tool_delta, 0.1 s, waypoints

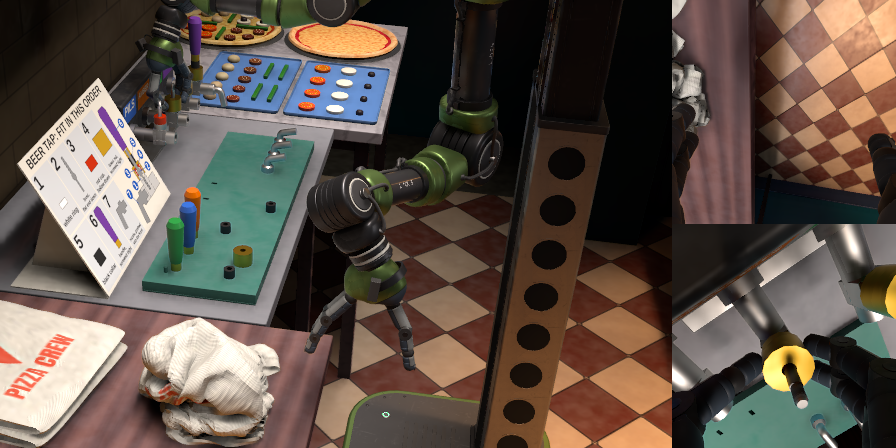R -313 865 2026, 10 99 13, 56 -16 81, 30, tips 0 -24 144, 12 23 146, -12 24 147. L 89 891 1180, -12 98 -15, 99 10 -13, 126, tips 0 75 145, 12 -74 147, -12 -74 147. Base. Camera 994, 3 50 87, 100 -6 0

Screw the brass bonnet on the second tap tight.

R498501500499501501501t500498500i500501500m500502500 L499500501499501500500 B500500500
